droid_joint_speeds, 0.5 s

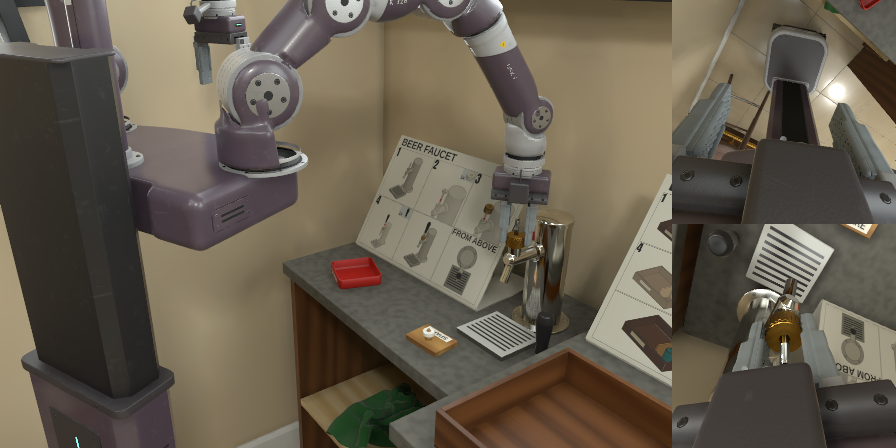R joints 37 45 29 72 0 34 131, 426 -462 210, 0 0 -100, -22 98 0, 32. L joints -15 -2 4 127 0 50 15, 321 121 461, 0 0 -100, 0 -100 0, 94. Torso joints 891. Base. Camera -603 -763 674, 76 51 -39, 55 -83 -2

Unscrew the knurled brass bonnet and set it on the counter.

[0.00, -0.01, 0.00, 0.01, -0.01, 0.00, -2.03, 1.00, 0.00, 0.00, 0.00, 0.00, 0.00, 0.00, 0.00, 0.00, 0.000, 0.000, 0.000, 0.000]
